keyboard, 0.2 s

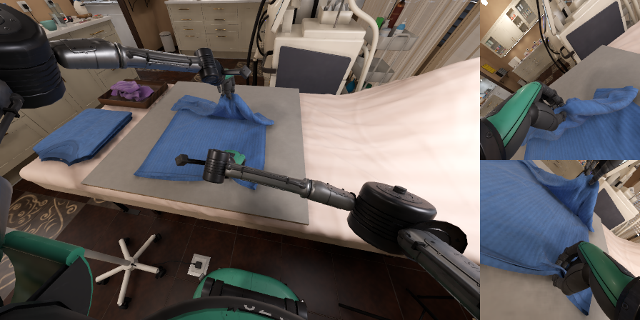R -54 470 332, 1 100 5, 20 -5 98, 20, tips 16 33 122, 21 66 125, 4 69 125, -12 65 122, -27 68 110. L -50 327 607, 5 97 25, -19 25 -95, 3, tips 15 -40 123, 21 -58 125, 4 -59 125, -12 -55 122, -28 -56 109. Base. Head 12 42. Camera 1267, -2 77 64, 100 3 0

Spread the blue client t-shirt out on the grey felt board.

R> a1 s1 x11 thumb 1 2 -1 index 0 -1 0 ring 0 -1 0 little 0 -1 0 L> x3
